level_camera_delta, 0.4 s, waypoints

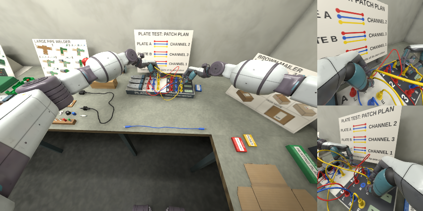R 175 493 627, -61 79 -9, -15 -1 99, 0, tips 22 43 153, 24 70 155, 9 56 79. L -3 492 696, 55 79 -28, -43 -3 -90, 0, tips 21 -45 152, 24 -72 154, 9 -56 78. Base. Camera 1352, 0 78 63, 100 0 0

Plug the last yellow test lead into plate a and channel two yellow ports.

R500507500500500500501t503516495i503485495m500500500 L500507500500500500500t502486496i502513495m500500500 B500500500
